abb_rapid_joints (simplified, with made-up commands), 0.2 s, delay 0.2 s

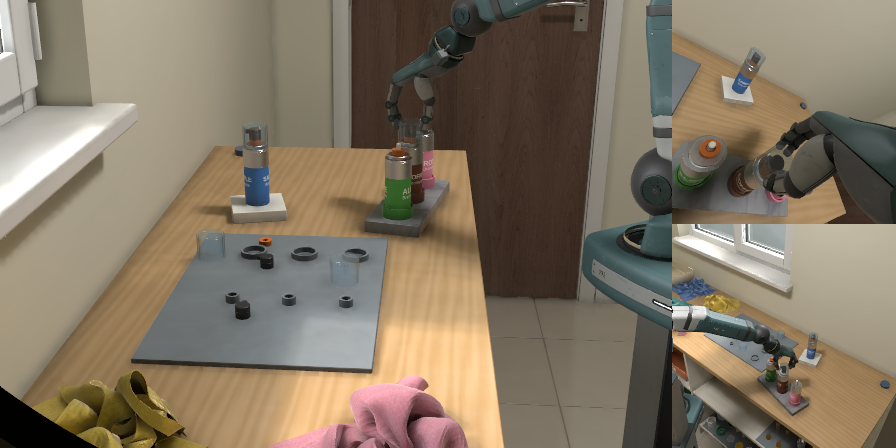R joints 67 -1 116 28 0, 260 -438 972, 0 0 -100, 39 -92 0, 39, tips 15 19 124, 24 73 125, 6 73 125. Torso joints 473. Base. Camera 1145 991 1411, -42 -83 -35, -89 46 -1
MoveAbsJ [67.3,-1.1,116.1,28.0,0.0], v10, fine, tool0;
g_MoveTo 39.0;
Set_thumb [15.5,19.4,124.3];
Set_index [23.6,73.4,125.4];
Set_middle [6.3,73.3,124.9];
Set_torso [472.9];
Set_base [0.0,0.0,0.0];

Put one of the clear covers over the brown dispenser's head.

MoveAbsJ [67.3,-0.9,116.5,27.4,0.0], v20, fine, tool0;
g_MoveTo 24.1;
Set_thumb [15.5,29.4,122.3];
Set_index [23.6,68.4,124.4];
Set_middle [6.3,69.4,123.9];
Set_base [-0.2,0.0,0.0];
